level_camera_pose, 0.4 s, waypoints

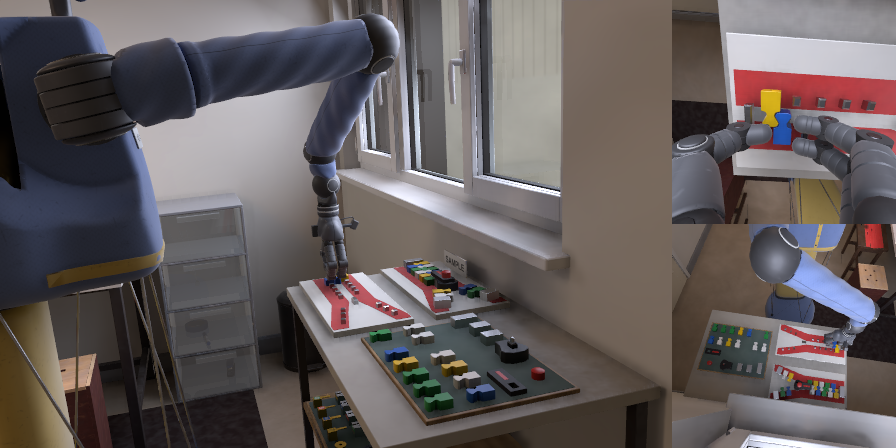R -46 496 1593, -1 100 0, 25 0 -97, 24, tips 0 -26 159, 15 20 160, -15 21 160. Camera 537, -2 21 98, 100 7 0
R488624648499600500525500403024t500500500i500500500m500500500

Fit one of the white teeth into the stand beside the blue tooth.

R505620614499600500525500403039t500494499i500510500m500509500
